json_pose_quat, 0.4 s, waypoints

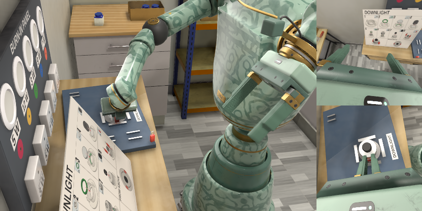R 515 -68 64, -1 -62 -79, -100 2 -1, 12. L 385 454 403, 67 7 -74, -17 -95 -25, 110. Base. Camera 658 810 722, -26 -77 -58, -95 30 3
{"right": {"position": [0.515, -0.068, 0.064], "rotation": [0.230, 0.662, -0.676, 0.230], "gripper": 0.012}, "left": {"position": [0.385, 0.454, 0.403], "rotation": [0.087, -0.924, 0.125, -0.351], "gripper": 0.110}, "base": [0.000, 0.000, 0.000]}

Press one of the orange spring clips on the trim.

{"right": {"position": [0.519, -0.067, 0.061], "rotation": [0.232, 0.662, -0.675, 0.231], "gripper": 0.008}, "left": {"position": [0.389, 0.454, 0.402], "rotation": [0.087, -0.924, 0.125, -0.350]}}
